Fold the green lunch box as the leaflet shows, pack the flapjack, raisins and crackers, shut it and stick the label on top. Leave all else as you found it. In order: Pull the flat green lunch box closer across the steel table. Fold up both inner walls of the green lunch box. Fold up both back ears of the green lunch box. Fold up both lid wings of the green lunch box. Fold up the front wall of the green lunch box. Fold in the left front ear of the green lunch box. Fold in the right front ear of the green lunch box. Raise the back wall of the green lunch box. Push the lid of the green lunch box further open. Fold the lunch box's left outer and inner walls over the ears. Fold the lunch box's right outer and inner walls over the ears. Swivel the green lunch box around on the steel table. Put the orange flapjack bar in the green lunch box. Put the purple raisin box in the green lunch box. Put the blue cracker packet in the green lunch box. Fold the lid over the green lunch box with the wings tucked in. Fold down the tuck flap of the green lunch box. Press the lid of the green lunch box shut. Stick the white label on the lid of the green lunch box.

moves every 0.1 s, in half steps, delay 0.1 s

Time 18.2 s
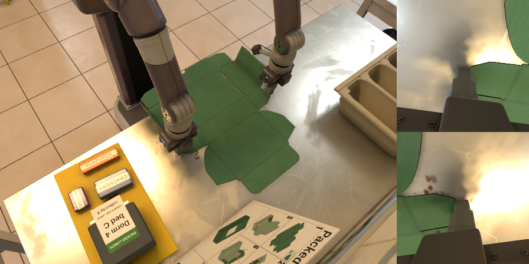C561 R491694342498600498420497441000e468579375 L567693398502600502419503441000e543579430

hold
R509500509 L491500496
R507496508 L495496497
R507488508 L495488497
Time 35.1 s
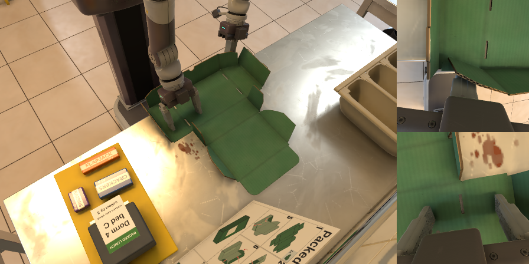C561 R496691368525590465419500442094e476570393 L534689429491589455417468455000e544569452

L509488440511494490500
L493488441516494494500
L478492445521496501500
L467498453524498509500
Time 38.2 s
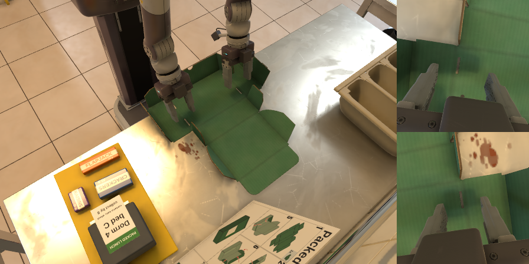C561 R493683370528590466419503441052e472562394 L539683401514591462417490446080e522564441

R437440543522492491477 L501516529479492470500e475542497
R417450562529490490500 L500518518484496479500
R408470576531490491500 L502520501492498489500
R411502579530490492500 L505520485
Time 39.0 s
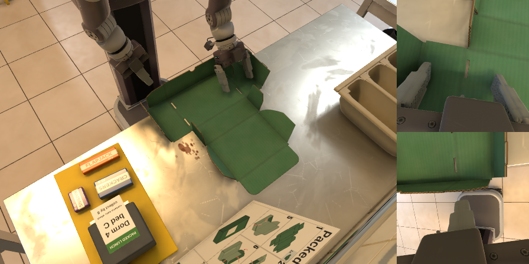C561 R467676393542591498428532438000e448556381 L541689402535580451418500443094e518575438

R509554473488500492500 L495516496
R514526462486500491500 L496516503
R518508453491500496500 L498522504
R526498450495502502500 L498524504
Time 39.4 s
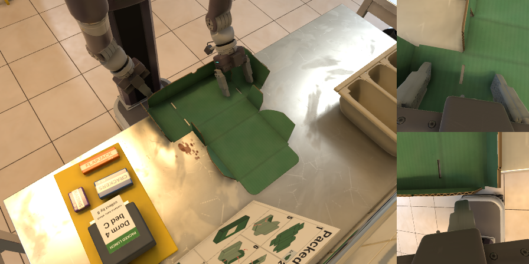C561 R468689389547588494430533437000e448571375 L541690399535580450418500442093e517576437

R539492456494504508500
R550488469496504513500
R556486480498504517500
R558488495506504520500
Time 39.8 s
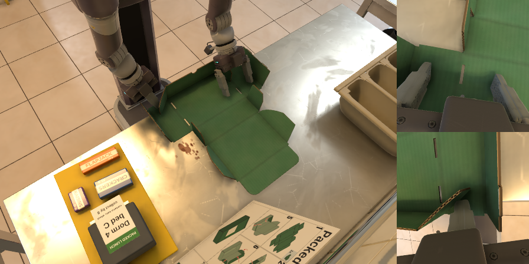C561 R475688380542590491427527437000e454568378 L541690399535580450418500442093e518576437

R557494510514504522500
R551500522519502520500
R540508532521500517500
R528512538518500513500
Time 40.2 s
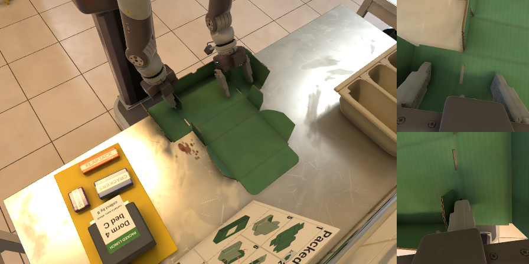C561 R486687382528596498422521441000e467563386 L541690399535580450418500442093e517576437

R519512540514500511500
R510508536510500507500
R504504524
R510498494499502497500
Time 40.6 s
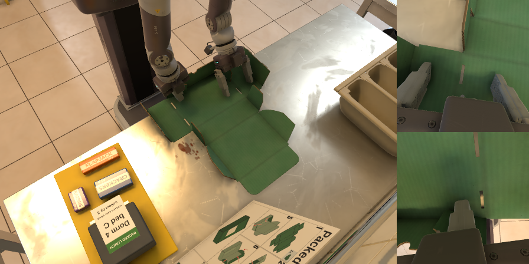C561 R490689390519598508421521442000e475564389 L541690399535580450418500442093e517576437

R523492456492500494500
R529478425484500488500
R525464410482500482540
R519464418475502483540
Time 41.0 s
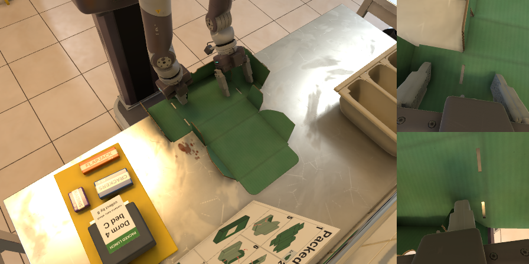C561 R494688383524597503422521442000e473563388 L541690399535580450418500442093e517576437

R512476437465504490535
R505488452458508495500
R500492458459508498500
R498496472473506500500
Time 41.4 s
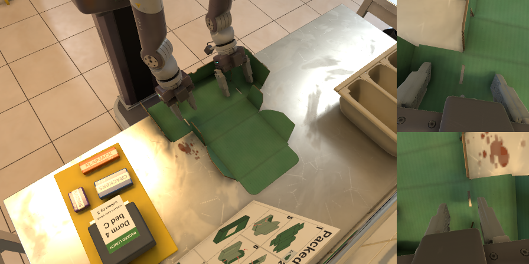C561 R497682368532593480422514439044e468561390 L541690399535580450418500442093e518576437

hold
R501500498497500501500
Re495502506 Le501522494
hold
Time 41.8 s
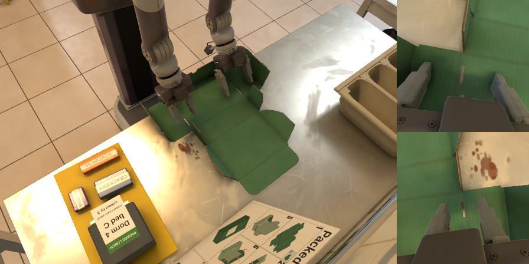C561 R496682365531590468420507440044e468562392 L541690399535580450418500442093e517576437

hold
R527500453486504498500
R554506411473508496486
R558510406479506497500
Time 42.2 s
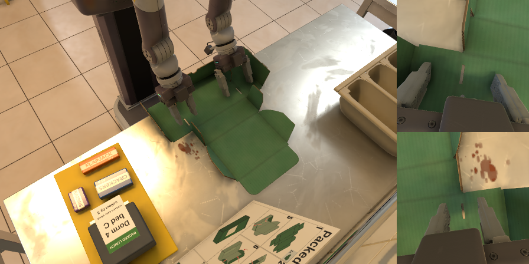C561 R498682361531588465420505440044e468564393 L541690399535579450418500442093e518576437

R550512429
R534508457
R520504481498500499477
R510502494
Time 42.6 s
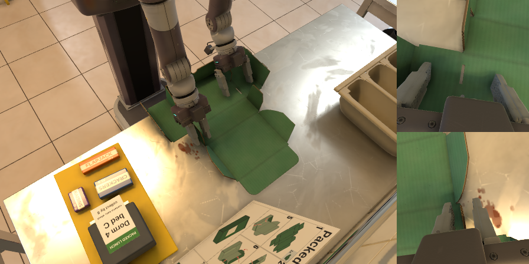C561 R508684346531584456418500442030e472571389 L541690399535580450418500442093e517576437

hold
R502502496
R502502496500502500497
hold
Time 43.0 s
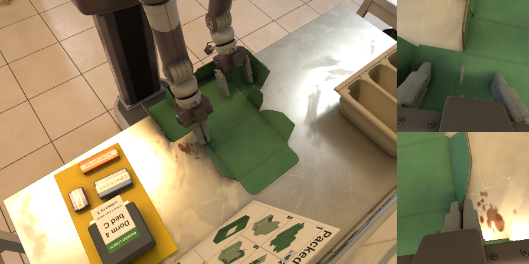C561 R510684346532584456418501442007e472572389 L541690399535580450418500442093e517576437

hold
hold
R494496504
R489490514497500501500
R480484528
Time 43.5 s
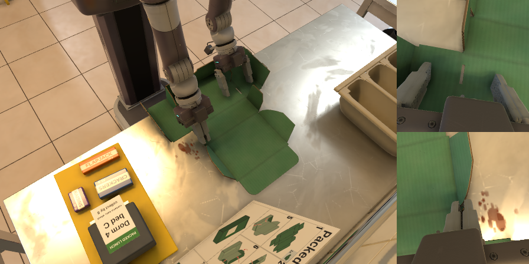C561 R510684346532584456418501443006e472571389 L541690399534580450418500443093e517576437

R472482540
R469488547501502503500
R466496552504506502500
R469504556504512502500
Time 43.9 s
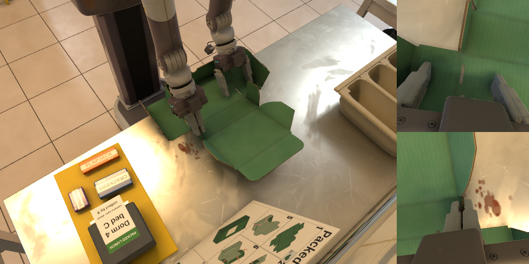C561 R505681353532583454418500443007e471567393 L540690399533580449417499444093e518576437

R473512560504518502500
R479522558502522501500
R481530553498522499505
R483536545500516496500
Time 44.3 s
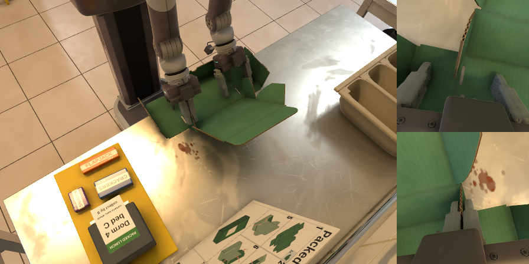C561 R500682362526581448411499454008e475567399 L540690399534579449417500444094e518576437

R488534530496508494500
R492530521498502495500
R494528513499500497500
R500526504500498500500
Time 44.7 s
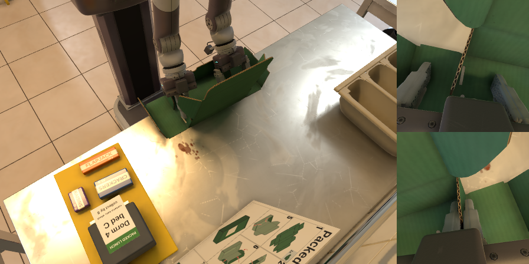C561 R496687369524578443408500461008e479573404 L540690399534579449417500444094e518577437

R502530501
R508528497
R508524497502498501490 L497520505
R507520495 L486498506
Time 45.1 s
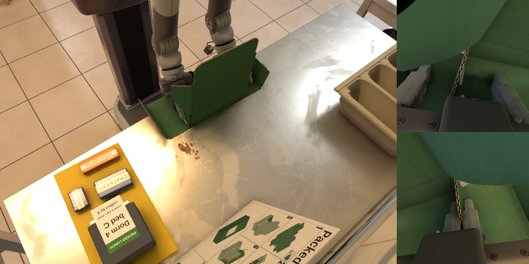C561 R495690370524578442408500461007e480576404 L540690399535579450418500443094e518577437

L463476507
L435466493
L413468487
L437448492495500497500
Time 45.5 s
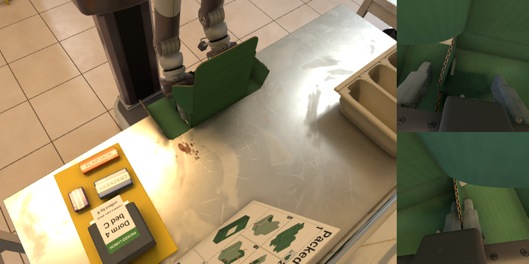C561 R496690370524579443408500461006e480576404 L533686400535579450418500442094e510572437

L476418495491508496460
L492394476482542491460
L488386446474576490460
L489396399467592491460
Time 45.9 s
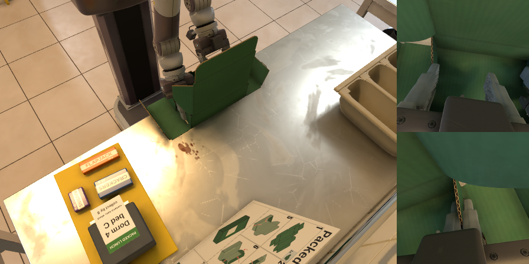C561 R496690370524579443408500461006e480576404 L524670398532574441412500453056e504560442

L501418369466588492460
L528464376486556498483
L551508403507522499500
L554538424516504499500
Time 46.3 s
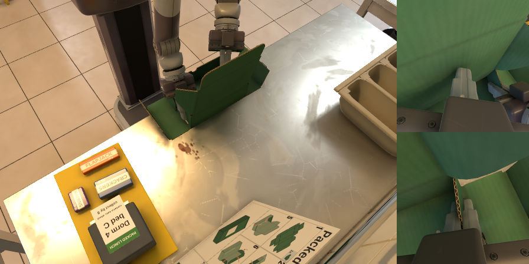C561 R496690370524579443408500461006e480576404 L523654376495560420400500506000e517556445

L544554441519500498500
L533562458517500497500
L522560473514498498500
L513548486512498499500
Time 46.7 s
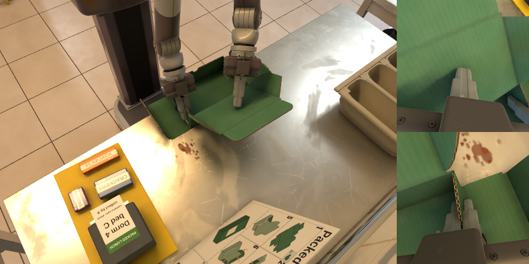C561 R496690370524579443408500461006e480576404 L532665362493570429400500509000e523565435

L506536496508498497500
L503520499
hold
L500502500502500501500
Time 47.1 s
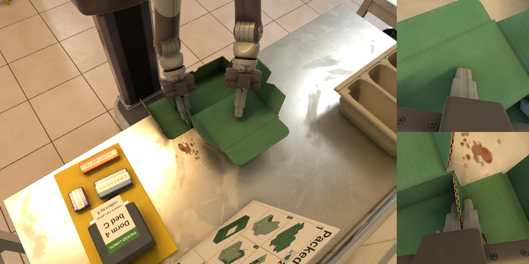C561 R496690370524579443408500461006e480576404 L534672361495574433400500508000e524570431

hold
hold
L492464512491504500500
L484430528483506503540
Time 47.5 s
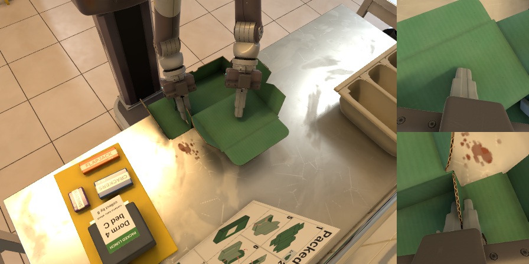C561 R496690370524579443408500461006e480576404 L534672361494575434400500508000e524570431

L491438565489494508540
R501520498 L505468596502478514538
L515484612510470516500
L523488613512468517500
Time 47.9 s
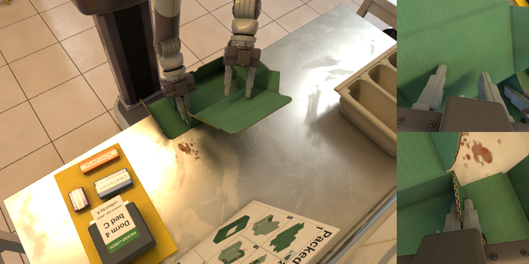C561 R496690370524579443408500461006e480576404 L532661374494570429400495503050e523559441

L536492610511468519500
L549496606513468519500
L562500603514468518500
L568502599512468517500
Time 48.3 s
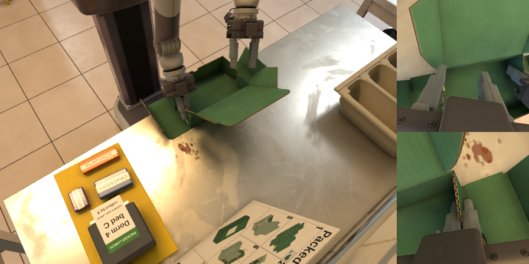C561 R496690370524579443408500461006e480576404 L539659398501575434404483479050e527550452

L566510598512468517500
L560520597512468517500
L544546583511472514500
L527570560508480511500
